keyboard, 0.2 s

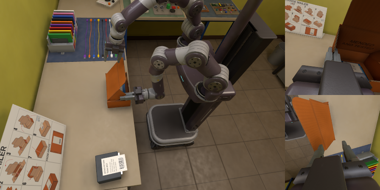R -103 687 688, -19 98 -5, -97 -20 -14, 62. L -40 847 545, -99 5 -16, -16 -1 99, 6. Base. Camera 1709, 8 83 56, 100 -10 0

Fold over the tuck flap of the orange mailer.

R> d1 f1 L> x6
